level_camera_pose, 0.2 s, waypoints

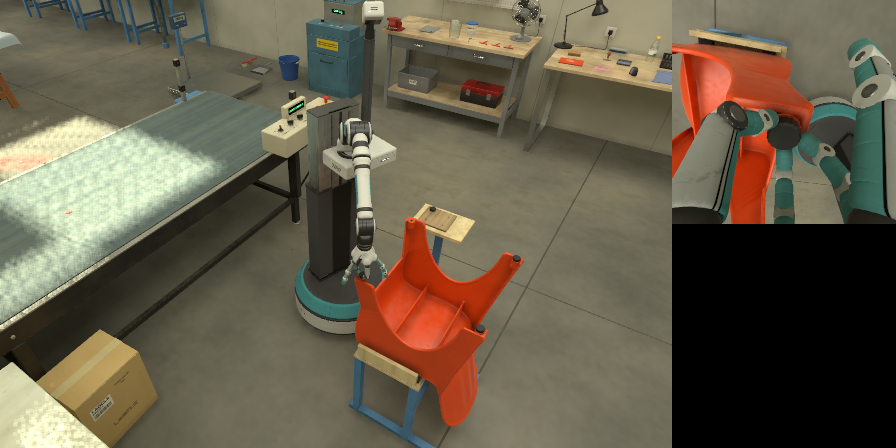R 113 1351 1371, 0 100 0, -22 0 98, 28, tips 0 -22 147, 89 -29 146, 13 18 147, -13 18 147, -89 -29 145. Base. Camera 1840, 0 62 78, 100 0 0
R528838593500600500478500598028t500500500i500500500m500500500r500500500l500500500 B500500500

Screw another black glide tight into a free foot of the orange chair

R528838593500600500475500597014t500503499i501500499m498498499r501498499l499500500
